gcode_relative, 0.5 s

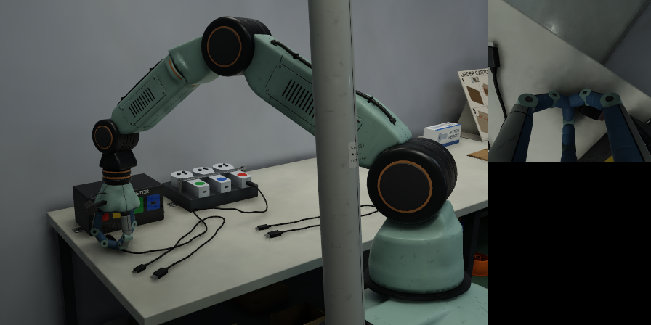R 509 280 3, -6 6 -100, 100 2 -6, 0, tips 0 -5 133, 7 2 133, -6 2 133. Base. Camera -528 681 525, 78 -56 -29, -58 -82 1

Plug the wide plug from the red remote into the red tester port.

G91 G1 X4.3 Y-0.3 Z0.5 A0.0 B0.1 C-2.9 S31.6
